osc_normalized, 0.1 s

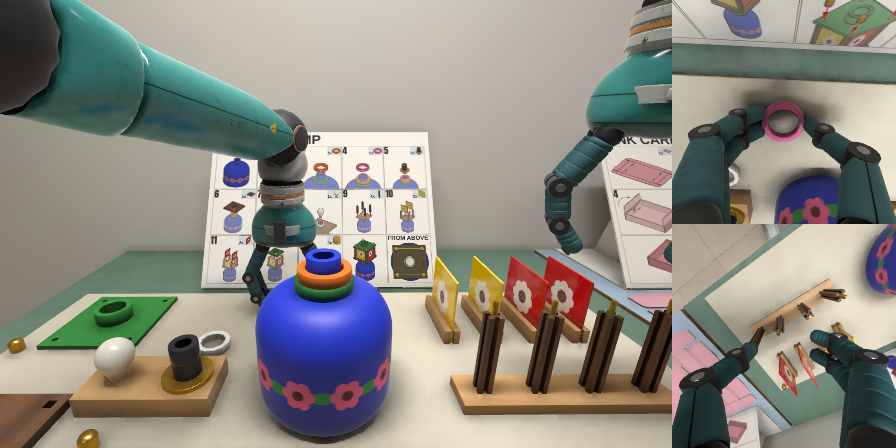R 463 -249 185, 0 0 -100, 46 89 1, 58, tips 0 -38 146, 12 36 147, -12 37 146. L 635 73 29, 0 0 -100, 0 -100 0, 41, tips 0 30 146, 12 -28 146, -12 -29 147. Base. Head 0 17. Camera 199 0 281, 96 0 -30, 0 -100 0

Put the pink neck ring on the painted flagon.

[0.000, 0.000, 0.000, 0.000, 0.000, 0.000, 0.08, 0.000, 0.000, 0.000, 0.000, 0.000, 0.000, 0.000, 0.000, 0.000, 0.000, -0.001, 0.050, 0.000, 0.000, 0.000, 0.60, 0.000, 0.000, 0.000, 0.000, 0.000, 0.000, 0.000, 0.000, 0.000, 0.000, 0.000, 0.000, 0.000, 0.000]
